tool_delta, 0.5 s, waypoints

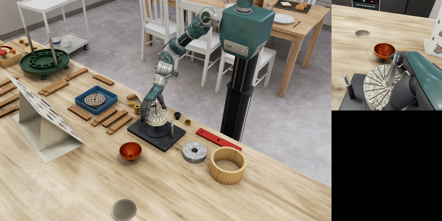R -21 901 1093, 24 85 -46, -77 -12 -62, 96, tips -1 -9 121, 23 120 117, 3 107 126, -16 105 122, -33 115 94. Base. Camera 1020, 1 63 78, 100 -2 0

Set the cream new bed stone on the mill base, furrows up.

R471494550499501501497t500533504i500500501m500480501r503481503l500500500 B500500500
